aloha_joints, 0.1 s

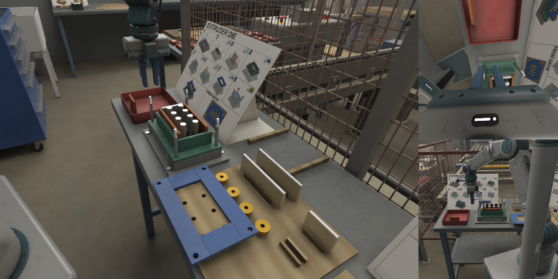R joints -5 27 17 93 -9 61 136, 560 157 150, 0 0 -100, 93 -37 0, 21. Torso joints 504. Base. Camera 143 -404 427, 64 51 -57, 64 -76 3
[-0.086, 0.465, 0.296, 1.631, -0.152, 1.067, 2.371, 0.20, 0.504, 0.000, 0.000, 0.000]

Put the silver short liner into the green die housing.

[0.063, 0.413, 0.309, 1.720, -0.142, 1.033, 2.241, 0.21, 0.504, 0.000, 0.000, 0.000]
